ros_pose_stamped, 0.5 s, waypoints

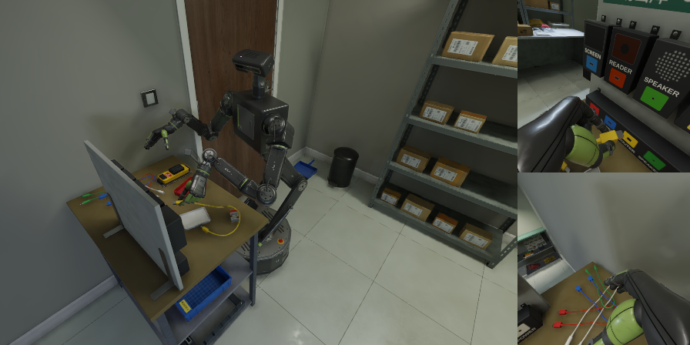R 512 -230 206, 50 59 -63, 76 -65 -1, 96, tips 15 -12 123, 21 106 124, 4 106 125, -13 107 122, -28 104 102. L 545 203 175, 68 -20 -70, -28 -96 0, 4, tips 16 -34 124, 15 -61 125, 7 -45 63, -10 -43 56, -22 -42 51. Base. Camera 728 1006 909, -47 -65 -60, -82 57 3
right_pose: {position: {x: 0.5115, y: -0.2301, z: 0.2056}, orientation: {x: -0.822, y: -0.374, z: -0.389, w: 0.183}}
right_gripper: {position: 0.0960}
right_thumb: {thumb_x: 0.0150, thumb_y: -0.0121, thumb_z: 0.1231}
right_index: {index_x: 0.0211, index_y: 0.1057, index_z: 0.1242}
right_middle: {middle_x: 0.0040, middle_y: 0.1064, middle_z: 0.1253}
right_ring: {ring_x: -0.0125, ring_y: 0.1067, ring_z: 0.1216}
right_little: {little_x: -0.0282, little_y: 0.1044, little_z: 0.1022}
left_pose: {position: {x: 0.5452, y: 0.2030, z: 0.1748}, orientation: {x: 0.913, y: -0.133, z: 0.381, w: 0.054}}
left_gripper: {position: 0.0037}
left_thumb: {thumb_x: 0.0165, thumb_y: -0.0343, thumb_z: 0.1239}
left_index: {index_x: 0.0154, index_y: -0.0611, index_z: 0.1251}
left_middle: {middle_x: 0.0066, middle_y: -0.0448, middle_z: 0.0626}
left_ring: {ring_x: -0.0101, ring_y: -0.0431, ring_z: 0.0558}
left_little: {little_x: -0.0224, little_y: -0.0423, little_z: 0.0511}
base: {forward: 0.0000, left: 0.0000, turn_left: 0.000}

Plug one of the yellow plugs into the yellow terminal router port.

right_pose: {position: {x: 0.5116, y: -0.2306, z: 0.2055}, orientation: {x: -0.821, y: -0.374, z: -0.390, w: 0.183}}
right_thumb: {thumb_x: 0.0149, thumb_y: -0.0120, thumb_z: 0.1231}
right_index: {index_x: 0.0211, index_y: 0.1056, index_z: 0.1243}
right_ring: {ring_x: -0.0126, ring_y: 0.1067, ring_z: 0.1216}
right_little: {little_x: -0.0282, little_y: 0.1043, little_z: 0.1022}
left_pose: {position: {x: 0.5652, y: 0.1919, z: 0.1024}, orientation: {x: 0.937, y: 0.012, z: 0.348, w: -0.013}}
left_gripper: {position: 0.0000}
left_thumb: {thumb_x: 0.0169, thumb_y: -0.0443, thumb_z: 0.1209}
left_index: {index_x: 0.0175, index_y: -0.0505, index_z: 0.1219}
left_ring: {ring_x: -0.0102, ring_y: -0.0432, ring_z: 0.0556}
left_little: {little_x: -0.0221, little_y: -0.0423, little_z: 0.0512}
base: {forward: 0.0000, left: 0.0001, turn_left: 0.000}
